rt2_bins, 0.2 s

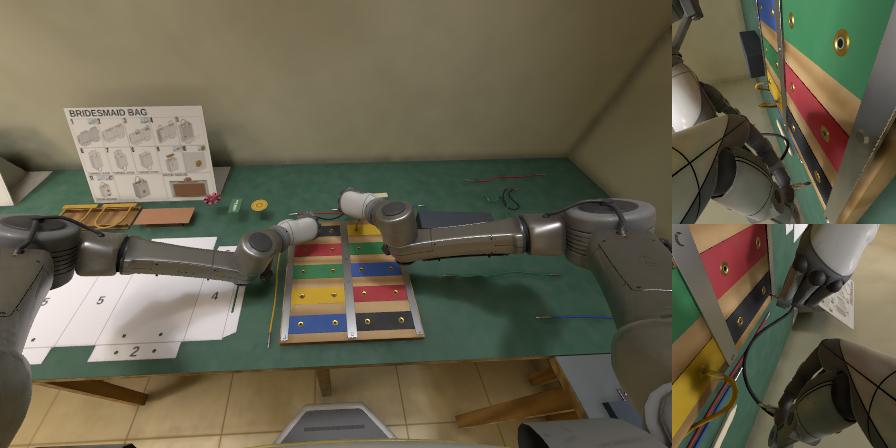R 682 -89 104, 84 -24 -49, 27 96 -1, 0, tips 19 45 123, 19 60 124, 7 48 68, -11 46 61. L 643 70 60, 87 11 -48, -12 99 0, 0, tips 18 -43 122, 20 -59 124, 7 -48 68, -11 -46 61. Base. Head -2 49. Camera 134 -3 627, 66 -3 -75, -4 -100 0

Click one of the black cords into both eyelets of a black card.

0 127 128 127 128 128 129 254 128 128 128 128 128 128 128 128 128 128 128 128 127 128 127 129 129 128 254 128 128 128 128 128 128 128 128 128 128 128 128 128 128 128 128 128
